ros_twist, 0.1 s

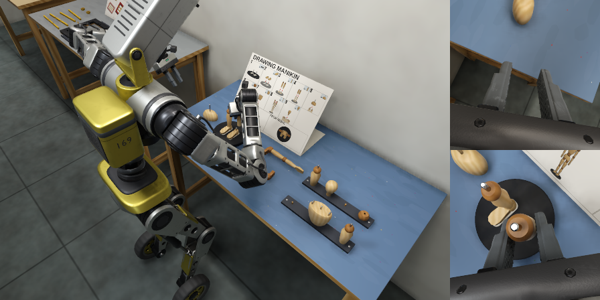R 454 2 128, 26 47 -84, 88 -48 0, 25. L 383 352 155, 16 -56 -82, -97 -26 -1, 31. Base. Camera -257 -738 979, 45 53 -72, 75 -66 -1

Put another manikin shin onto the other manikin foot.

right_twist: {linear: {x: -0.003, y: 0.045, z: -0.046}, angular: {x: 0.03, y: -0.01, z: 0.05}}
right_gripper: {position: 0.015}
left_twist: {linear: {x: 0.000, y: 0.000, z: 0.000}, angular: {x: 0.00, y: 0.00, z: 0.00}}
left_gripper: {position: 0.031}
cmd_vel: {linear: {x: 0.000, y: 0.000}, angular: {z: 0.00}}
